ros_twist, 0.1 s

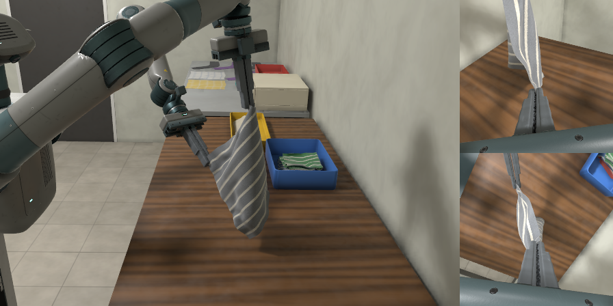R 657 23 395, 17 0 -99, 90 41 15, 2. L 555 114 199, 53 -61 -59, -75 -66 1, 2. Base. Camera 613 -1010 676, 0 93 -37, 100 1 2

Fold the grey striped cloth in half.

right_twist: {linear: {x: 0.033, y: -0.005, z: -0.032}, angular: {x: 0.01, y: -0.02, z: -0.07}}
right_gripper: {position: 0.000}
left_twist: {linear: {x: -0.050, y: 0.022, z: 0.051}, angular: {x: 0.33, y: 0.29, z: 0.38}}
left_gripper: {position: 0.001}
cmd_vel: {linear: {x: 0.000, y: 0.000}, angular: {z: 0.00}}
